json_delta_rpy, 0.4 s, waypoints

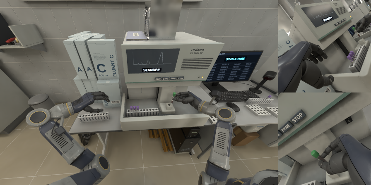R 533 -250 189, 33 90 -29, 94 -34 1, 0, tips 15 36 124, 16 58 125, 7 44 66, -10 42 59, -21 41 53. L 483 157 205, 41 -59 -70, -39 57 -72, 49, tips 15 -15 124, 21 -79 125, 4 -79 125, -12 -79 122, -28 -81 109. Camera 119 -6 574, 78 -5 -63, -7 -100 0

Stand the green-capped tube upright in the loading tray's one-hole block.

{"right": {"position": {"x": 3.8, "y": 12.5, "z": -3.6}, "rotation": {"roll": 0.8, "pitch": 0.0, "yaw": 0.1}, "thumb": {"thumb_x": 0.7, "thumb_y": 3.5, "thumb_z": -0.8}, "index": {"index_x": 1.1, "index_y": -3.7, "index_z": -1.2}, "middle": {"middle_x": 0.0, "middle_y": 0.1, "middle_z": 0.2}, "ring": {"ring_x": -0.1, "ring_y": 0.0, "ring_z": -0.1}, "little": {"little_x": 0.4, "little_y": 0.0, "little_z": 0.2}}, "left": {"position": {"x": 0.0, "y": -0.1, "z": 0.0}, "thumb": {"thumb_x": 0.0, "thumb_y": 0.1, "thumb_z": 0.0}, "index": {"index_x": 0.0, "index_y": -0.2, "index_z": 0.0}, "middle": {"middle_x": 0.0, "middle_y": 0.6, "middle_z": 0.0}, "ring": {"ring_x": 0.0, "ring_y": 0.2, "ring_z": 0.0}, "little": {"little_x": 0.0, "little_y": -0.2, "little_z": 0.0}}}
